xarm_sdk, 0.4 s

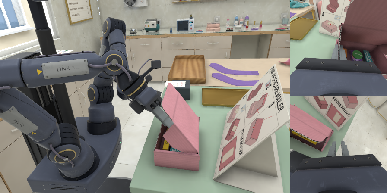R 432 -232 213, 61 -4 -79, 43 -83 36, 16. L 453 16 115, 93 -6 -36, -5 -100 3, 2. Base. Camera 463 -723 545, -16 88 -45, 99 14 -7
right.set_servo_cartesian([432.5, -232.1, 213.5, 155.4, -29.3, 39.8])
right.set_gripper_position(126)
left.set_servo_cartesian([453.2, 16.0, 115.0, 175.0, -69.0, 1.8])
left.set_gripper_position(18)
base.move(0.0, 0.0, 0.0)

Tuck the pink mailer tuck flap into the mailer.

right.set_servo_cartesian([476.2, -203.5, 261.0, 158.2, -9.8, 62.5])
right.set_gripper_position(435)
left.set_servo_cartesian([454.1, 16.1, 114.7, 174.9, -69.1, 2.0])
left.set_gripper_position(1)
base.move(-0.1, -0.1, 0.0)
